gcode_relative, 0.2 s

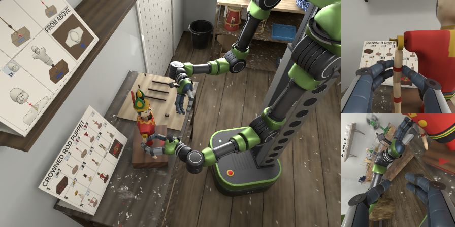R 486 85 1012, 15 90 -42, 52 -43 -74, 31, tips 0 -25 145, 12 23 146, -12 24 147. L 686 213 981, 96 -28 -2, -28 -96 -9, 12, tips 0 14 145, 12 -15 147, -12 -15 147. Base. Camera 618 745 1877, -6 -60 -80, -99 14 -4

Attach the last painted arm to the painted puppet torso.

T1 G91 G1 X0.0 Y0.0 Z0.0 A0.0 B0.0 C0.0 S31.4
T2 G91 G1 X0.0 Y0.0 Z0.0 A0.0 B0.0 C0.0 S13.7
T2 M100 (thumb) 0.0 11.9 4.1
T2 M100 (index) 0.0 -12.5 4.0
T2 M100 (middle) 0.0 -12.6 4.1
